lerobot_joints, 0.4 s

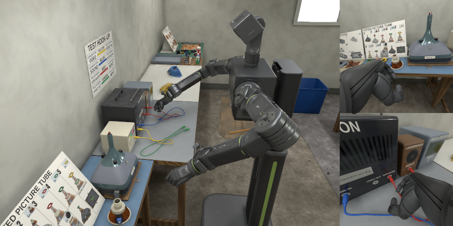R joints 51 64 -79 91 36 -37 117, 566 -344 79, 31 51 -80, 64 -74 -22, 8, tips 15 24 90, 15 54 91, 5 36 62, -8 34 56, -18 33 50. L joints 30 107 -77 134 -7 -27 140, 353 370 163, 23 -40 -88, -87 -50 0, 8, tips 15 -25 91, 15 -54 92, 5 -36 62, -9 -34 55, -18 -32 50. Torso joints 741. Base. Camera 258 1160 911, 13 -87 -48, -99 -14 -1
{"right_j1.pos": 50.6, "right_j2.pos": 63.9, "right_j3.pos": -79.2, "right_j4.pos": 91.1, "right_j5.pos": 36.3, "right_j6.pos": -36.8, "right_j7.pos": 117.1, "right_grip.pos": 10, "right_thumb_x.pos": 14.9, "right_thumb_y.pos": 24.4, "right_thumb_z.pos": 90.2, "right_index_x.pos": 14.9, "right_index_y.pos": 54.3, "right_index_z.pos": 91.5, "right_middle_x.pos": 5.4, "right_middle_y.pos": 36.2, "right_middle_z.pos": 62.2, "right_ring_x.pos": -8.2, "right_ring_y.pos": 33.8, "right_ring_z.pos": 55.6, "right_little_x.pos": -18.2, "right_little_y.pos": 33.0, "right_little_z.pos": 49.9, "left_j1.pos": 29.9, "left_j2.pos": 107.2, "left_j3.pos": -77.2, "left_j4.pos": 134.4, "left_j5.pos": -7.0, "left_j6.pos": -26.6, "left_j7.pos": 139.8, "left_grip.pos": 10, "left_thumb_x.pos": 14.9, "left_thumb_y.pos": -25.0, "left_thumb_z.pos": 90.6, "left_index_x.pos": 14.5, "left_index_y.pos": -54.4, "left_index_z.pos": 91.6, "left_middle_x.pos": 5.5, "left_middle_y.pos": -36.3, "left_middle_z.pos": 62.2, "left_ring_x.pos": -8.5, "left_ring_y.pos": -34.2, "left_ring_z.pos": 55.2, "left_little_x.pos": -18.2, "left_little_y.pos": -32.4, "left_little_z.pos": 50.2, "t1.pos": 741.2, "forward.pos": 0.0, "left.pos": 0.0, "turn_left.pos": 0.0}

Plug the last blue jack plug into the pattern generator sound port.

{"right_j1.pos": 51.6, "right_j2.pos": 68.2, "right_j3.pos": -90.3, "right_j4.pos": 80.6, "right_j5.pos": 40.1, "right_j6.pos": -10.4, "right_j7.pos": 90.3, "right_grip.pos": 10, "right_thumb_x.pos": 15.0, "right_thumb_y.pos": 24.5, "right_thumb_z.pos": 90.3, "right_index_x.pos": 15.0, "right_index_y.pos": 54.2, "right_index_z.pos": 91.4, "right_middle_x.pos": 5.4, "right_middle_y.pos": 36.2, "right_middle_z.pos": 62.4, "right_ring_x.pos": -8.2, "right_ring_y.pos": 33.8, "right_ring_z.pos": 55.3, "right_little_x.pos": -17.9, "right_little_y.pos": 33.0, "right_little_z.pos": 49.3, "left_j1.pos": 29.8, "left_j2.pos": 107.1, "left_j3.pos": -77.1, "left_j4.pos": 134.4, "left_j5.pos": -6.9, "left_j6.pos": -26.7, "left_j7.pos": 139.7, "left_grip.pos": 10, "left_thumb_x.pos": 14.8, "left_thumb_y.pos": -25.0, "left_thumb_z.pos": 90.6, "left_index_x.pos": 14.5, "left_index_y.pos": -54.2, "left_index_z.pos": 91.5, "left_middle_x.pos": 5.5, "left_middle_y.pos": -36.4, "left_middle_z.pos": 62.4, "left_ring_x.pos": -8.5, "left_ring_y.pos": -34.2, "left_ring_z.pos": 55.2, "left_little_x.pos": -18.0, "left_little_y.pos": -32.4, "left_little_z.pos": 50.3, "t1.pos": 741.2, "forward.pos": -0.1, "left.pos": -0.1, "turn_left.pos": 0.0}
